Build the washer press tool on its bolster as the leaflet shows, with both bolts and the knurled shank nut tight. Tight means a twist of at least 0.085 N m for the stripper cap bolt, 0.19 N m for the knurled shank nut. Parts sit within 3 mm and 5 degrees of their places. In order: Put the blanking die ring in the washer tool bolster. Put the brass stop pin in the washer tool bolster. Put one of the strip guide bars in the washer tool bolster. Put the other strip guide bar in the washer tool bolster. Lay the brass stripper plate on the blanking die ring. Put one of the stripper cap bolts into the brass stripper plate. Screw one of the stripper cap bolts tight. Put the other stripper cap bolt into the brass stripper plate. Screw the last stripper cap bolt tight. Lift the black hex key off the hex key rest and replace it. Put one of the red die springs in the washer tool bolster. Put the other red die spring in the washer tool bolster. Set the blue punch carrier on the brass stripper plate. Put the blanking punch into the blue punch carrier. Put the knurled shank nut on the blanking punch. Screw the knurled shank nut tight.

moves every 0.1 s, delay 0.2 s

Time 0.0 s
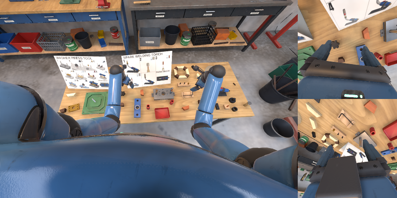C564 R583669362494595530444521420094e564642274 L455690376511597520591498458094e447646286

hold
L499500496502500500500
L497501491504500501500
L494504482509501503500
R500499499 L491506472514501504500
L489506465517501505500
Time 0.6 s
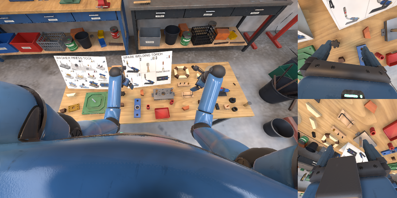C564 R583669362494595530444521420094e564642273 L453691372509596527591503458094e447648277

L488506461518501505500
L488506461518501505500
L489506464518501506500
L491505471515501505500
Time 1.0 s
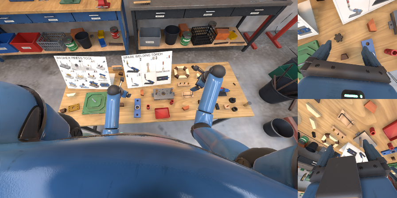C564 R583669362494595530444521420094e564642274 L448694356503586551589521460094e447649247

L494503481510500503500
L497502490505500502500
hold
hold
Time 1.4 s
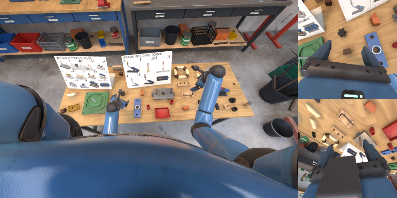C564 R583669362494595530444521420094e564642274 L445696347499577564588532464094e447646231

hold
hold
B502499501
B506495505
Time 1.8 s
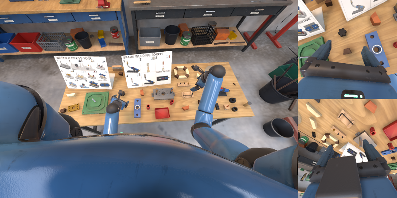C564 R583669362494595530444521420094e564642274 L445696346499577564587532463094e447646229

L500500500 B512489509
B519484513
B525481517
B529477520
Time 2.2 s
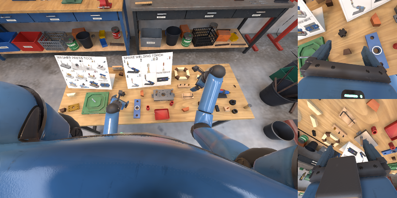C564 R584668363494595530444522420094e565642274 L446696347499576564587532463094e448646229

B532474523
B534473525
B536472526
B536471526
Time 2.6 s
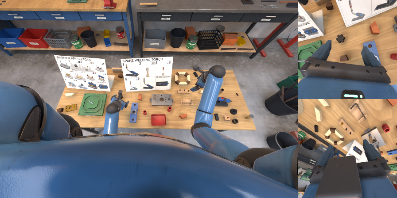C564 R583669362494595530444521420094e564642274 L445696346499577564587532463094e447645229

B535472525
B534473524
B531476522
B526479519
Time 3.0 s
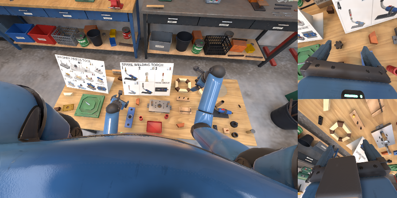C564 R583669362494595530444521420094e564642274 L445696346499577564587532463094e447645229

B521483515
B515487511
B509493507
hold
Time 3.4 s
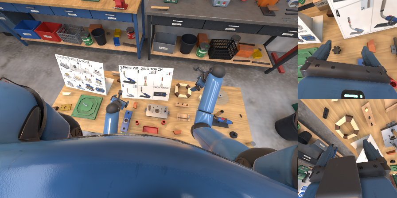C564 R583669362494595530444521420094e563642273 L445696346499577564587532463094e447645228

hold
hold
hold
hold
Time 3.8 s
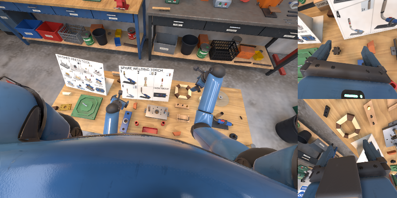C564 R583669362494595530444521420094e564642274 L445696346499577564587532463094e447646229

hold
R502495500500499499469
R503489499501498498500
R509483498504495494500
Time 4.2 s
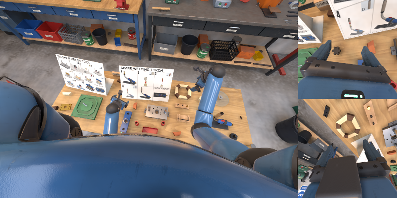C564 R583668362494595530444522420094e564642274 L445696346499577564587532463094e447645228

R519480496507490488500
R532479492509482479500
R542480488511476472500
R547483483509473468500
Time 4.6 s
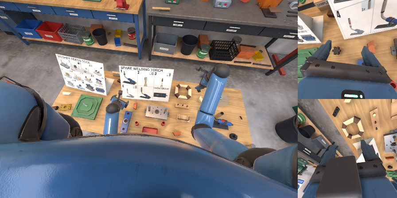C564 R592660360506592539464539415067e565643271 L445696346499577564587532463094e448646229

R548488477505471466500
R545493470499470466500
R541498465493471468500
R536502464488473471500
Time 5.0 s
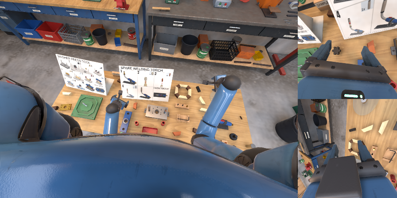C564 R610654352526581553518550415063e563647261 L445696346499577564587532463094e447645229

R533506463484474474500
R531509461481474474500
R531511457479473474500
R529513455478472475500
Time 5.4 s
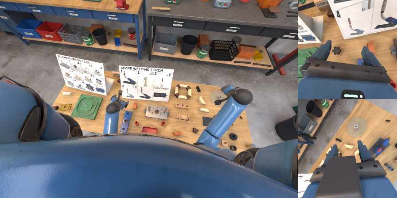C564 R626656336538577551567515428063e562649251 L445696346499577564587532463094e447646229

R527515454477473476500
R524516455476474477500
R521515458476475479500
R521517457475475481500
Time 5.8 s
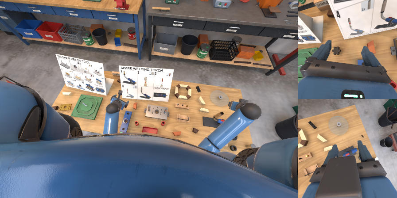C564 R638662315547577543587466465063e557650243 L445696346499577564587532463094e447646229

R521519454473473481500
R520520452471473482500
R519520452471474483500
R518520454472475486500
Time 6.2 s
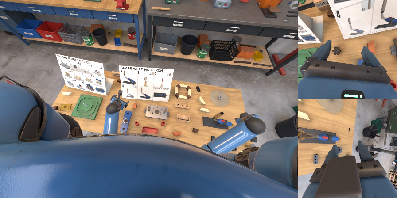C564 R649671293555577531573437527063e550650237 L445696346499577564587532463094e447645229

R516520455471476488500
R515522455465480492500
R514525454460485495500
R512529460460493499500
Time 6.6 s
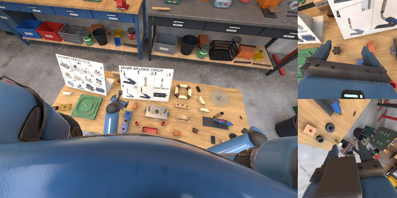C564 R656680272560579516544452576063e547650237 L445696346499577564587532463094e447646229

R508533469464501501500
R504537482475504501500
R501539492487504501500
R500536497
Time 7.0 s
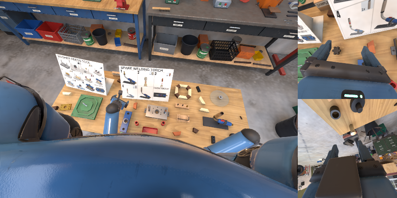C564 R659692259559578481539493592063e551650238 L445696346499577564587532463094e447646229

R499530500499501500500
R499522500
R499514500
R500507500
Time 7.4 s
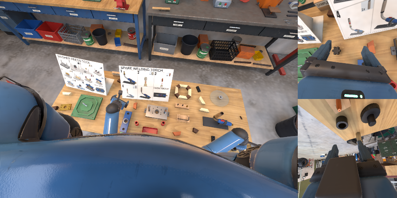C564 R660708257558577473542500591063e554650240 L445696346499577564587532463094e447646229

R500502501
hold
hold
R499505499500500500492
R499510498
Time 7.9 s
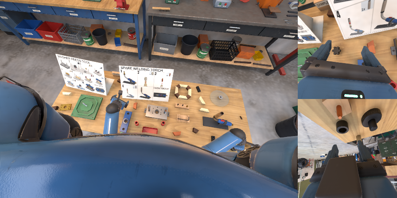C564 R659710258558577473542500591063e554650240 L445696346499577564587532463094e447646229

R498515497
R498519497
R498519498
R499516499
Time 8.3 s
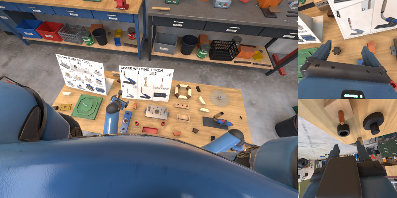C564 R659714257558577473542500591055e555650240 L445696346499577564587532463094e447646229

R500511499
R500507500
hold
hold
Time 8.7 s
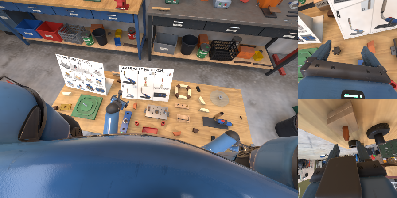C564 R659721256558577473542500591055e556650240 L445696346499577564587532463094e447646229

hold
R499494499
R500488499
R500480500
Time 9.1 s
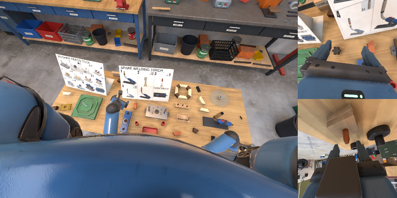C564 R659722256558577473542500591055e556650240 L445696346499577564587532463094e447646229

R500474500
R500477500
R500485500
R500493500
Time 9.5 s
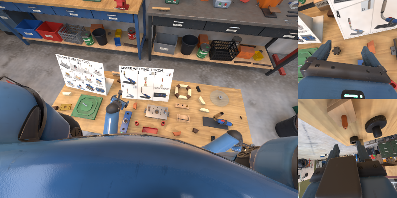C564 R658713256558577473542500591055e553650239 L445696346499577564587532463094e447646229

R500498500
hold
hold
R501495500500500500508
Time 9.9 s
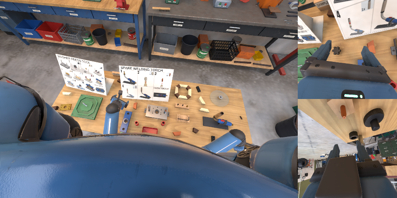C564 R658710256558577473542500591055e553650239 L445696346499577564587532463094e447646229

R503490499
R510488499
R518489499
R527493499
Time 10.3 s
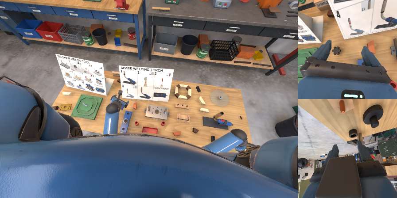C564 R661706256558577473542500591063e554650239 L445696346499577564587532463094e448646229

R534499499
R530505499
R521509499
R511510500
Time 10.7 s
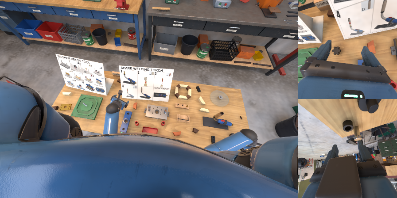C564 R672705255558577473542500591063e562650243 L445696346499577564587532463094e447646229

R504509500500500499500
hold
R500501500
hold
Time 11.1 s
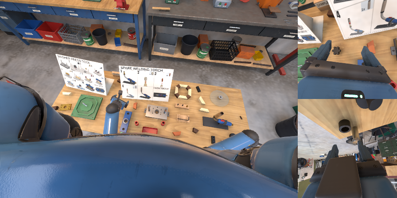C564 R676710255558577473542500591063e568649245 L445696346499577564587532463094e447646229

hold
R500505500500500500492
R500510500
R500515500
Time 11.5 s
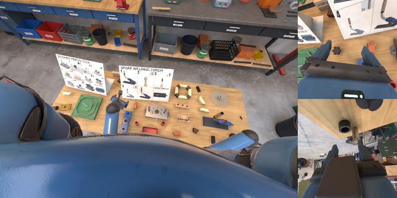C564 R676711255558576473542500591063e569649245 L445696346499577564587532463094e447646229

R500519500
R500520500
R498522499
R501513500
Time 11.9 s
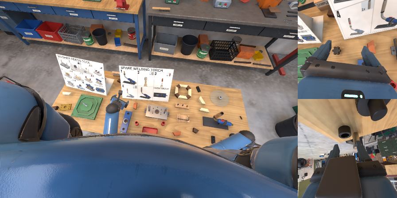C564 R677717256559576473542499591055e571648245 L445696346499577564587532463094e448646229

R500507500
R500503500
hold
hold
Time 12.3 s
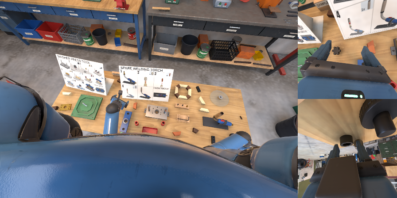C564 R676722255558576473542500591055e572648246 L445696346499577564587532463094e447646229

hold
R500500500500500500460
R500500500500500500460
R500500500500500500460
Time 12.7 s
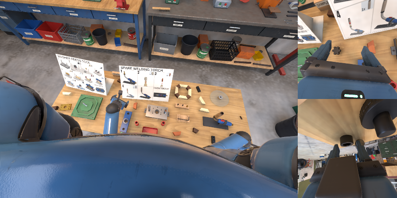C564 R677722255559576473542500591055e573648246 L445696346499577564587532463094e447646229

hold
R500500500500500500460
hold
hold
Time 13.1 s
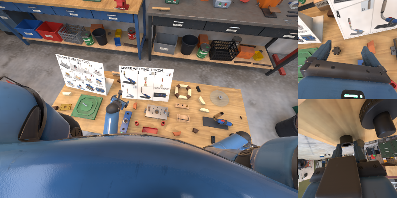C564 R677722255558576473542500591038e573648246 L445696346499577564587532463094e447646229

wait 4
R499499500
R497497501
R496494502
R494491503
R494486503
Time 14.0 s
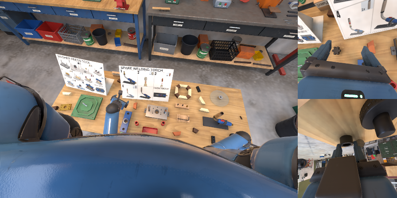C564 R675722256558577473542500591038e571648246 L445696346499577564587532463094e447646229

R495480503
R496477502
R498476501
R499481500
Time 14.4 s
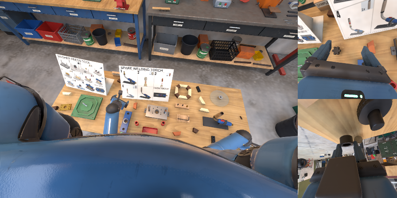C564 R673716257558576473542500591038e568649245 L445696346499577564587532463094e447646229

R500487500
R500493500
hold
hold
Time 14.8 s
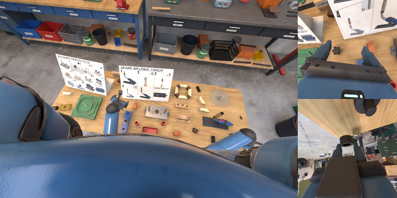C564 R673707257558576473542500591038e565649244 L445696346499577564587532463094e447646229

R500493500
R500485500
R500473500
R500462499
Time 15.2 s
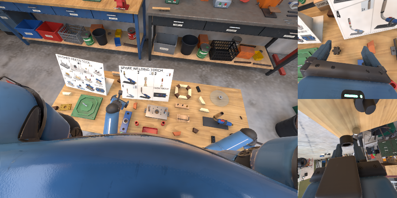C564 R673706257558576473542500591038e565649244 L445696346499577564587532463094e447645229

R500454499
R500450500
R499449501
R498451503500499501500
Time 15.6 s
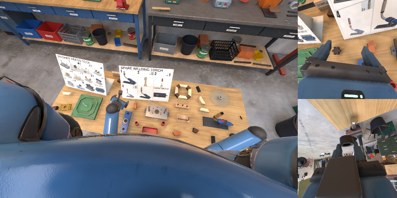C564 R673691257559576473542500591038e564649243 L445696346499577564587532463094e447646229

R493457509499496503500
R485465517499493504500
R475476527499489506500
R468485535498485508500
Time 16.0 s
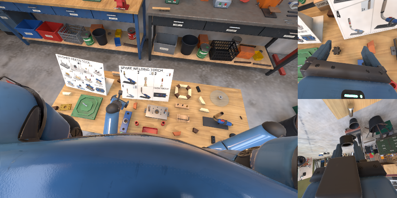C564 R671669259558578474540501592038e567649245 L445696346499577564587532463094e447646229

R464490538498483509500
R461493539499483509500
R459495539499482508500
R458496538500481508500
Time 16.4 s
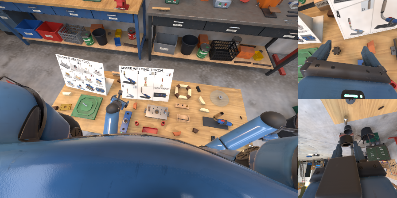C564 R658661273553583484519506598038e565649246 L445696346499577564587532463094e447646229

R458496537500482508500
R456497536500481507500
R455499535501481506500
R454501533501481506500
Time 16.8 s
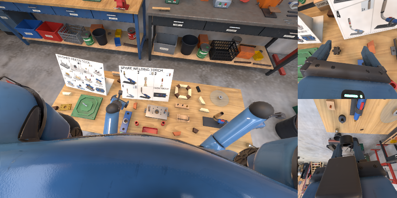C564 R640659290546589497491508599038e562649247 L445696346499577564587532463094e447646229

R453502532501480505500
R452502531502481505500
R451504529502481504500
R450506528502480504500
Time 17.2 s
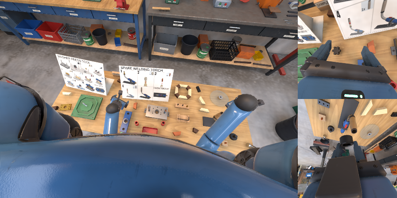C564 R620659305538592510462505592038e558650245 L445696346499577564587532463094e447646229

R450507525503480503500
R449508524504480503500
R448510522504481502500
R448511520504481501500
